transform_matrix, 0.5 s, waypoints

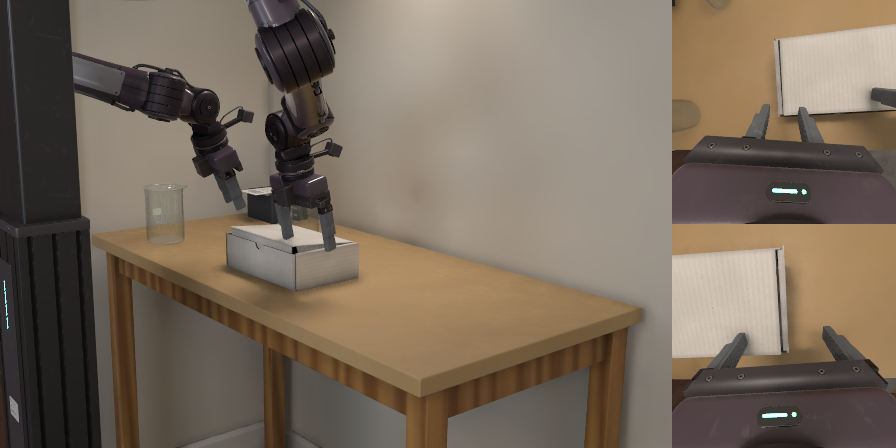R 346 -81 97, 21 3 -98, 10 -100 -1, 110. L 310 128 140, 41 9 -91, -8 -99 -14, 40. Base. Camera -511 -1349 450, 57 79 -21, 81 -59 0
right matrix: 0.972 0.099 0.211 0.346 0.095 -0.995 0.027 -0.081 0.213 -0.007 -0.977 0.097; gripper: 0.110
left matrix: 0.909 -0.081 0.408 0.310 -0.130 -0.987 0.093 0.128 0.396 -0.138 -0.908 0.140; gripper: 0.040
base: 0.000 0.000 0.000

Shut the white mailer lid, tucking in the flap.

right matrix: 0.972 0.101 0.211 0.347 0.098 -0.995 0.024 -0.080 0.212 -0.003 -0.977 0.088
left matrix: 0.702 -0.416 0.578 0.383 -0.595 -0.789 0.155 0.257 0.392 -0.452 -0.801 0.153
base: 0.000 0.000 0.001
